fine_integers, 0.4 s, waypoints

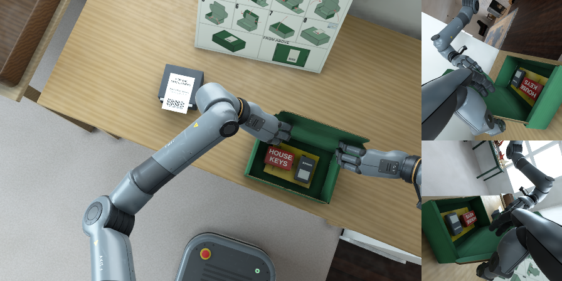R 603 -163 944, 40 25 -88, -31 94 13, 70, tips 16 3 123, 28 90 124, 6 90 125, -16 91 121. L 607 78 946, 36 -28 -89, 32 93 -16, 60, tips 16 -10 124, 27 -85 125, 6 -87 125, -16 -86 121. Base. Camera 381 167 1888, 15 5 -99, 30 -95 0
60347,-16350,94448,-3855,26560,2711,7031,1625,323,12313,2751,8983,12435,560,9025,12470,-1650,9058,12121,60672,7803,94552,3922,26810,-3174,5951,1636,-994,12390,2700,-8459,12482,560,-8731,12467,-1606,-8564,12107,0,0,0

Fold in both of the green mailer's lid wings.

58633,-14055,94857,-2140,27071,3241,7007,1718,364,12327,2712,9006,12433,560,9059,12471,-1676,9051,12121,58871,5687,94718,3794,26818,-3211,6901,1671,-213,12390,2790,-8960,12482,560,-8958,12469,-1681,-9095,12108,3,0,2
